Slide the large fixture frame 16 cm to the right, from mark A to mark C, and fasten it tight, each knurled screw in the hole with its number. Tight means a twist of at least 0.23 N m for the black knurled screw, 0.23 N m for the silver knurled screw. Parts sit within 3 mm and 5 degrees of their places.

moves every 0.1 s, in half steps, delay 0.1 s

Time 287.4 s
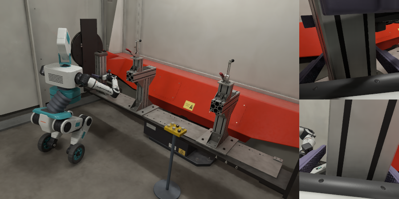C524 R360708868414500552552500586128e429719759 L385732867592498539539500408128e249720849

R470488468506488500500
hold
hold
R484494485503494499500 L511490466504508499500
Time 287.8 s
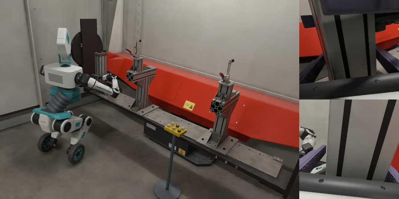C524 R360708868414499551551500586128e429719759 L385732867592498539539500408128e249720849

R499500496501500498500 L500498494500498500500
R521500494502504501500 L486500498500484500500
R542502486502508501500 L471500493502470501500
R554502481501512498500 L458502487501458503500
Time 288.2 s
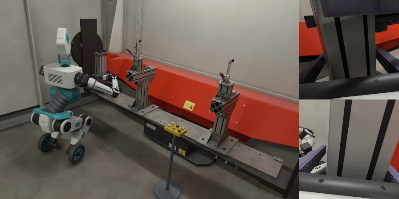C524 R362708867415499552552500585128e429719758 L384732866590498544544499410128e249722848

R555500477501514498500 L455502482499450502500
R551500476500512500500 L461502477499452502500e557548465
R548500475500510500500 L467502473499460502500e555540465
R555500465 L461502457500478500500
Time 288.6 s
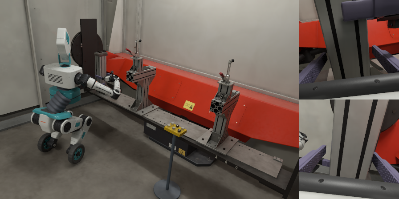C524 R374709863420500560560500580128e433718748 L375732863571500571571500429128e257730842

R563498452500502500500 L453500442
R564500449 L450500438500498500500
R553500451500498500460 L452498445498498499460
R519498464495492496460 L464500482492500500460
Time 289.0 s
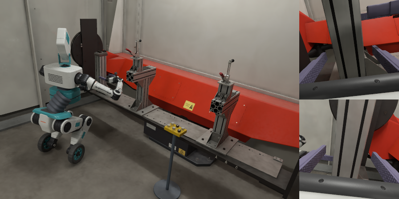C524 R387709853422500563563499578128e436714736 L365732851563500577577501437128e258736837

R482496478490486491460 L473500521482504498460
R459500477483482482500 L468486542475510494500
R456506472476482476460 L459468544472514489500e413446538
R467510471471486472460 L458440520475524486460
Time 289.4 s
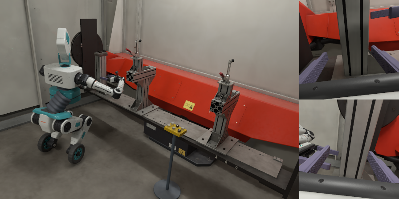C524 R386708847417511555556501583096e438709735 L357731853566509575575491435111e248734839

R480514475467492471460 L463424497480530483460
R498514479467502471460 L470450503486528491460
R512514483467512471460 L480484519489524503460
R526510489466522475460 L488500513487522509460
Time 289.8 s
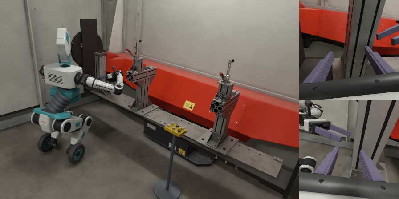C524 R381711841420541544552510585048e441700738 L349719855580513558559473424088e225718844

R536504492464532481471 L494504498484520512460
R542498494463544491500 L499508491483514516460
R544496495462556501500 L501514490484508518460
R538504491461564511500 L499516489485502522475
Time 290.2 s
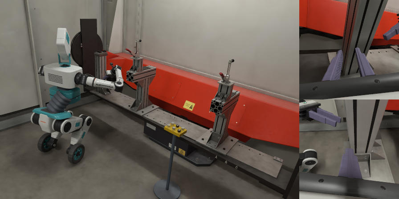C524 R389712839439564547573522565000e442692737 L347719856586526544551468420025e217705846

R529514486464566516500 L494518492484498524500
R519530481470556503500 L491516489487496529500
R512538481477542487500 L487514488489492534500
R515532484485532474500 L483510482493492536500
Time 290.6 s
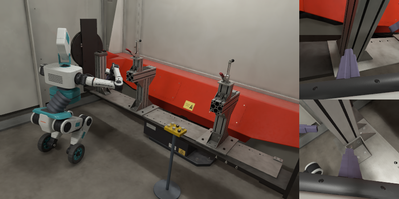C524 R395716836459575552591538517000e442688731 L346723854579546540557469424000e222697851

R522520490492526466500 L477506480495492536500
R528506496499522462500 L475500494497490537500
R531494501505520464500 L474492515499484537500
R526486504506516473500 L479482542496476532500
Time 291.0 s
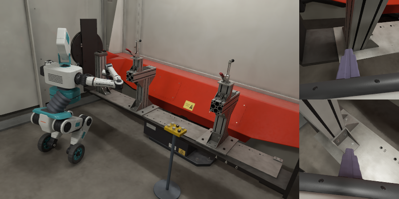C524 R400720834490584553599515495000e443687735 L341724851561567543569483429000e234687857

R517486505508512481500e500490515 L482476559494470527500
R510492503505506489500 L485474550493472523500
L489476530495480517500
L493486515
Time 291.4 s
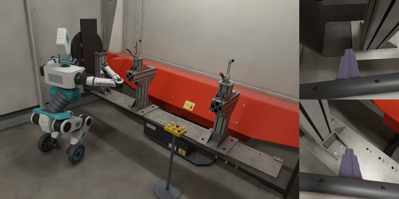C524 R404718834508581558599500486000e443685738 L337719861535580549583497445000e245677859

R498500499
hold
hold
hold
B494500495
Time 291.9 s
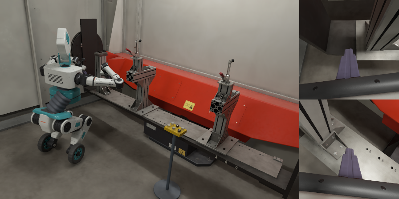C524 R404718834508581558599500486000e443685738 L336717863530581550585500448000e247675859

B483500485
B471501474
R501498498 L501498498 B460501465
B451502458
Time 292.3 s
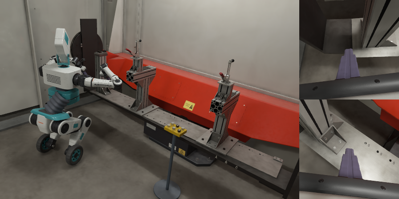C524 R405718824510581557598500482000e439685726 L338717855533581548583500444000e249675855

R501498498 B444502452
L500500500 B440503447
R501500498 L503500499 B438503445
B438503445
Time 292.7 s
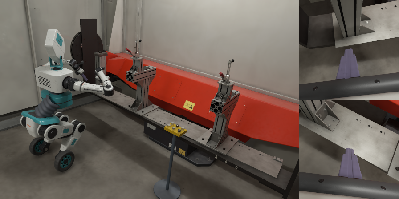C524 R405718786519581555595500467000e424685685 L343717827539581543574500433000e255675840

B440503447
B444503451
B451502457
L499500502 B460502465
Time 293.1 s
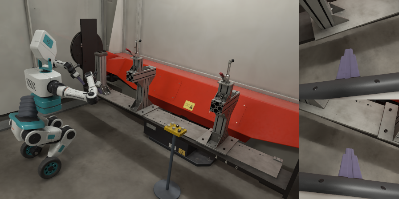C524 R397718745528581552588500452000e400685642 L343717796546581536562500421000e259675823

B470501474
B481500484
R501502504 L499502502 B493500493
B501500495
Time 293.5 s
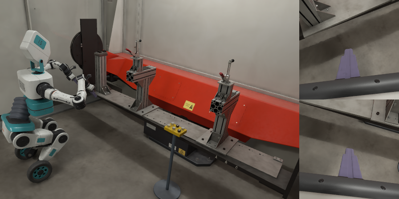C524 R391718724532581549584500445000e384685621 L341717779549581532555500416000e259675814

B504500491
R501500498 B504500483
B504500476
B506500469
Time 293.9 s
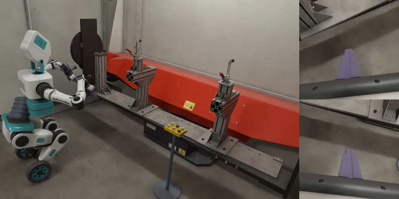C524 R393718722533581548582500442000e383685619 L344717778550581530552500415000e264675815

R501500498 L501500498 B507499462
B509499456
L501498498 B510499450
B512500445
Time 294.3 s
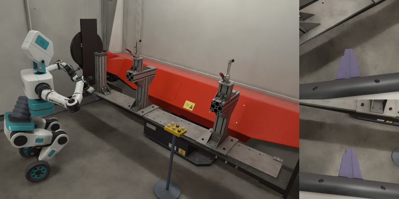C524 R398718708539581544575500433000e377685607 L357717770553581524542500409000e281675816

B513500440
R500500500 B513499435
B514499431
L501500498 B515499428
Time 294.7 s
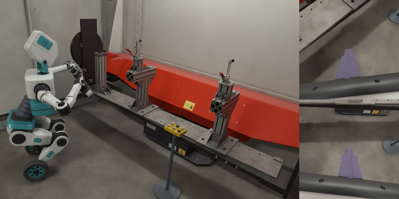C524 R404718686546581536561500421000e364685591 L375717755556581514525500403000e309675814

R500500500 B516499425
B517499422
B517499420
B517499419
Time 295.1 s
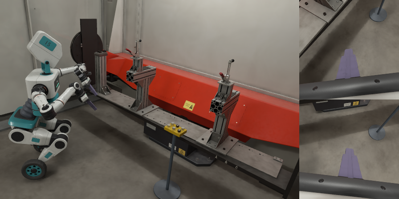C524 R405718658553581524541500409000e344685574 L393717731558581501501500400000e343675804

B517498419
B517498419
B517499419
B517499420
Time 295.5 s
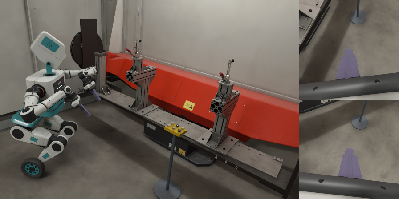C524 R399718627558581510517500401000e319685562 L406717701556581486476500403000e375675784

B516499422
B516499425
B515499428
B515499431
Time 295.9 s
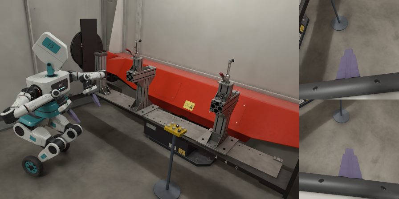C524 R386718600558581496492500400000e293685556 L411717670551581473453500412000e401675758

B514499435
B512499440
B511499446
B510500451
